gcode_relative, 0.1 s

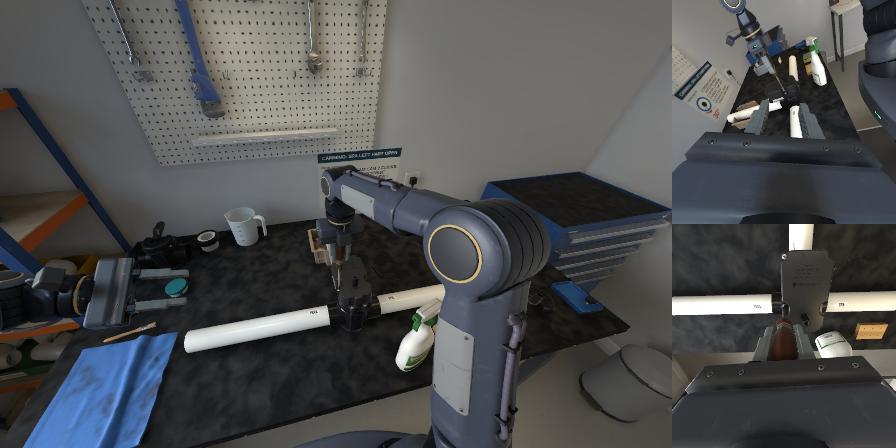R 500 -131 288, 1 1 -100, 5 -100 -1, 27. L 404 210 374, 14 -94 -30, -88 3 -48, 42. Base. Camera 57 -18 746, 78 -18 -61, -23 -97 0

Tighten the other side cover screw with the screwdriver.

T1 G91 G1 X-0.1 Y0.1 Z-4.3 A0.0 B0.0 C-0.9 S0.0
